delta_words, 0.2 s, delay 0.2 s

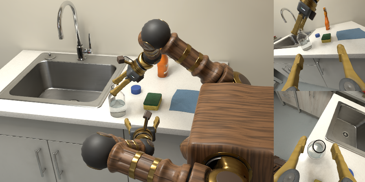R -137 791 1355, -75 66 4, 5 0 100, 74. L -33 845 1173, -2 17 98, 100 0 2, 100. Camera 927, -3 52 86, 100 6 0

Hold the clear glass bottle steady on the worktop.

R left 2 down 2 tipaway 0 close 40 L right 0
